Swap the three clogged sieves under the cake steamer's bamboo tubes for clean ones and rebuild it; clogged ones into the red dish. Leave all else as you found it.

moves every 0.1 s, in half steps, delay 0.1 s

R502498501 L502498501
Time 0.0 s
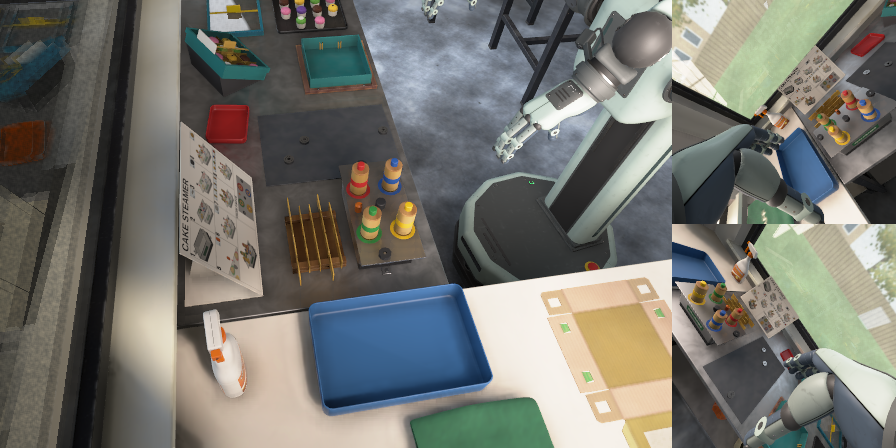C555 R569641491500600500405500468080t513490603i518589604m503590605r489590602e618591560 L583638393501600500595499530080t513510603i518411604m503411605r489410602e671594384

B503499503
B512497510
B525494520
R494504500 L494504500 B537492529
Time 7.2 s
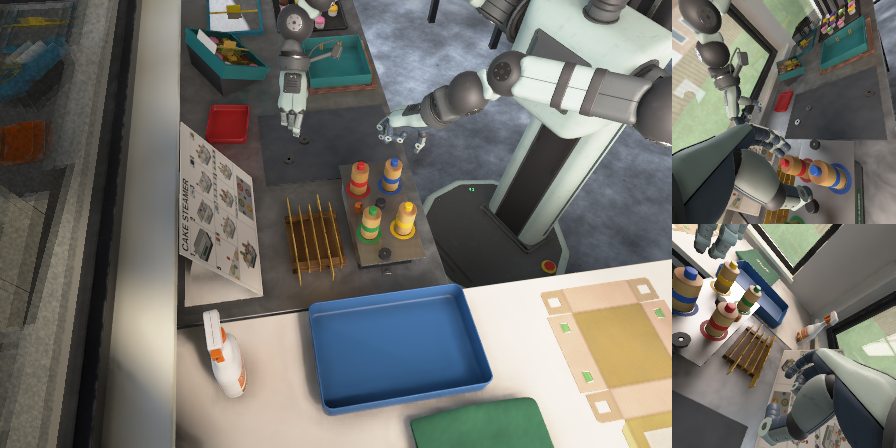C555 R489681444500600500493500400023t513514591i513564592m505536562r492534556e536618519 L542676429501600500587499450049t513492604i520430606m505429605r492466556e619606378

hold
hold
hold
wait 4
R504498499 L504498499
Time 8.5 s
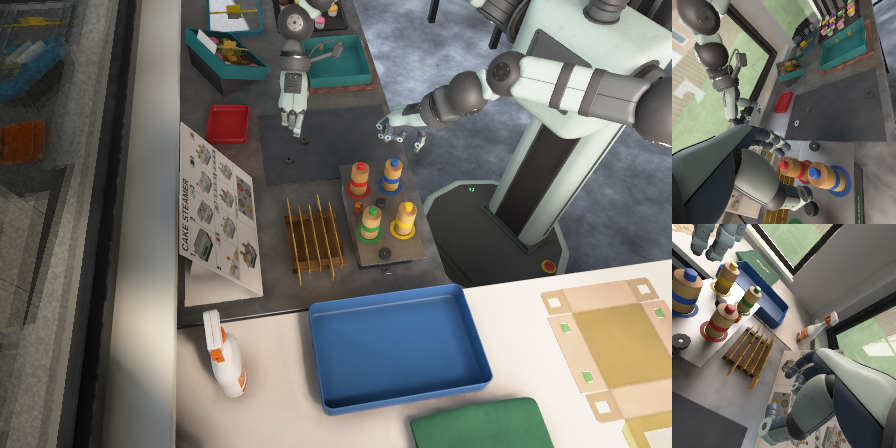C555 R490681444500600500493500400023t513514591i513564592m505536562r492534556e536618519 L542676429500600500587500450049t513492604i520430606m505429605r492466556e619606378

L500554500498500502500
L500570500
L500568500
L502560500
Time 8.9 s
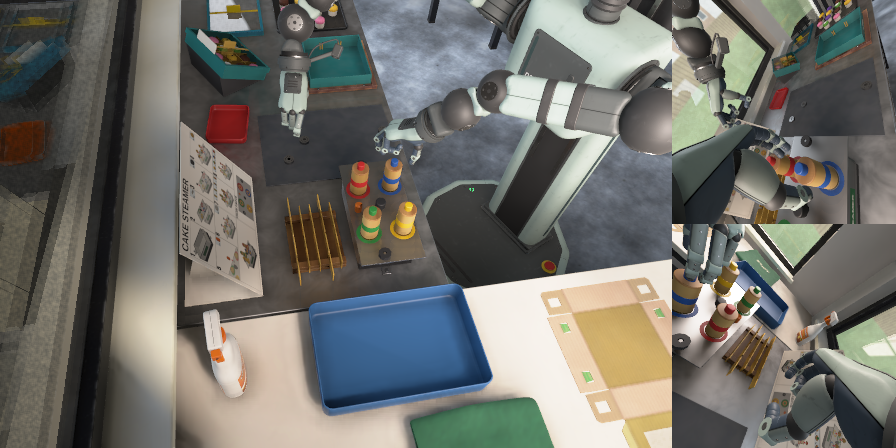C555 R490681444500600500493500400023t513514591i513564592m505536562r492534556e536618519 L542689429500600499587500450049t513492604i520430606m505429605r492466556e615612377

L502548500
L504528499
L502508498
hold
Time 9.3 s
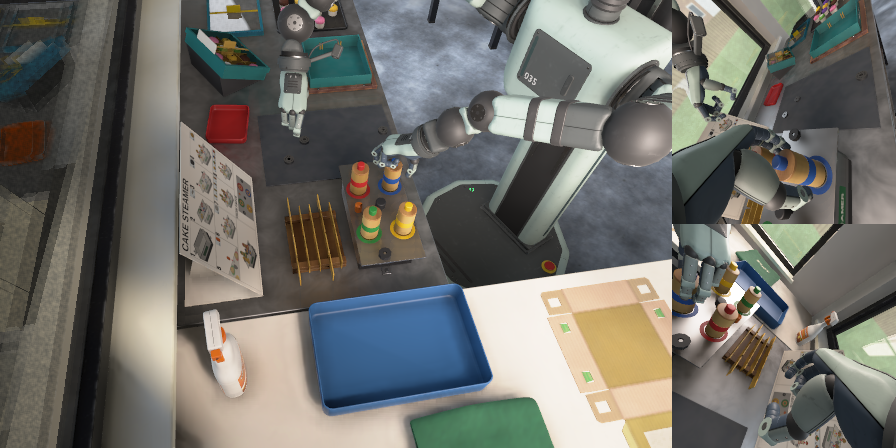C555 R490681444500600500493500400023t513514591i513564592m505536562r492534556e536618519 L542696429500600499587500450049t513492604i520430606m505429605r492466556e612616377

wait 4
L500504500t500496500i500503500m500504500
L498510502t500494500i500505500m500505500
L500512502m500505500
L500512500502500500500t500495500i500505500m500505500
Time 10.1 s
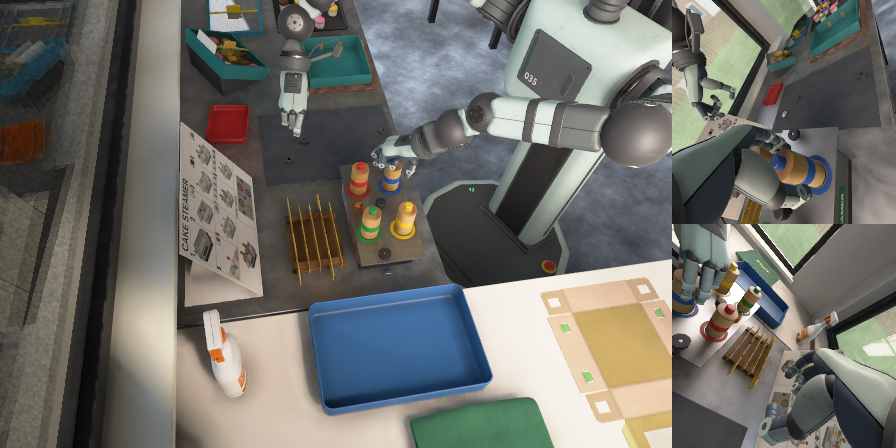C555 R490681444500600500493500400023t513514591i513564592m505536562r492534556e536618519 L541697429500600499587500450044t513489605i520433606m505432605r492466556e612616377

L502510500t500496500i500505500m500505500
L502506500t500496500i500505500m500505500
L502502500t500496500i500506500m500505500
Lt500501500i500501500m500503500
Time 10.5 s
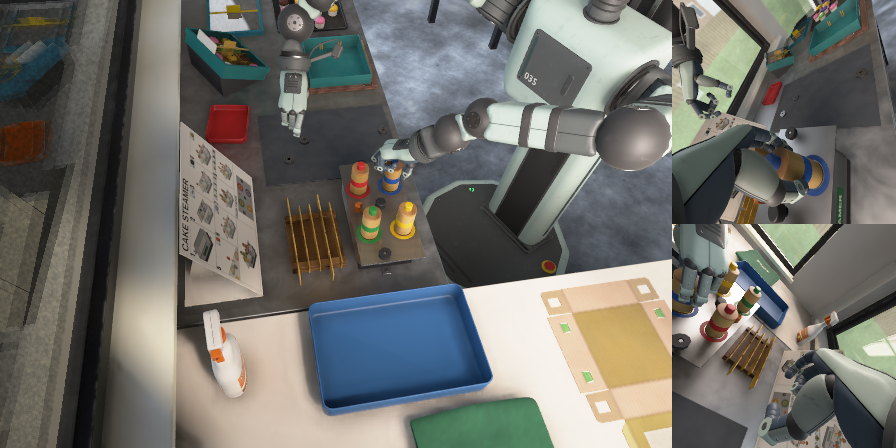C555 R490681444500600500493500400023t513514591i513564592m505536562r492534556e536618519 L541699429500600500587500450033t513484605i520438606m505438605r492466556e611618377

Lt501490498i500505499m500504499r500500499
L504500499t502479494i499510497m500508496r500500497
Lt503471491i498514496m499512495
hold
Li498515496m500513496r500500498
